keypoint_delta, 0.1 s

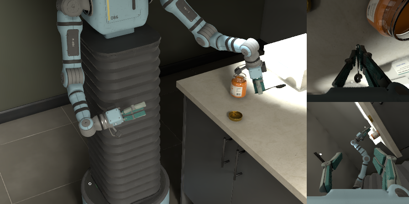R -58 1073 1523, 93 -18 31, -8 76 65, 85. L 460 1116 1718, 31 95 7, 6 -10 99, 8. Camera 1186, -1 57 82, 100 1 0

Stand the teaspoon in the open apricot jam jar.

L485494508542483497531488509
